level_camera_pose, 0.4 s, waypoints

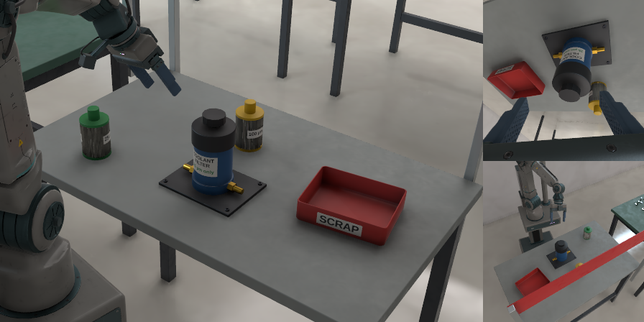R -137 666 1287, 49 86 16, -64 23 74, 85. Camera 959, 2 55 84, 100 -4 0
R466666572549586516436523574085

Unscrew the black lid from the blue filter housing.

R473670577537592512500487599085
